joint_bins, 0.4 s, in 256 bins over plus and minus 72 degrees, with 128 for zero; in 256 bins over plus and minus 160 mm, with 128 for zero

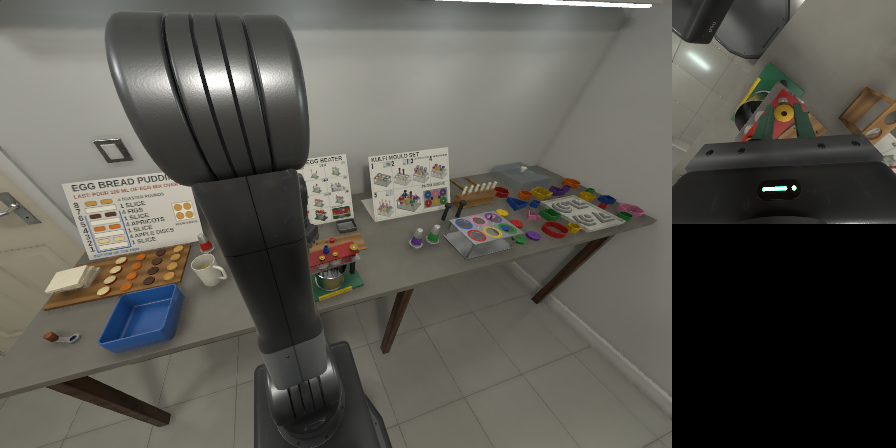R joints -4 13 111 0 57 -136, 378 -41 179, -1 0 -100, 65 76 0, 27. Torso joints 474. Base. Camera -88 -23 685, 74 -20 -65, -27 -96 0

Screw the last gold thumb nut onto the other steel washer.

128 131 130 128 124 128 1 128 128 128 128
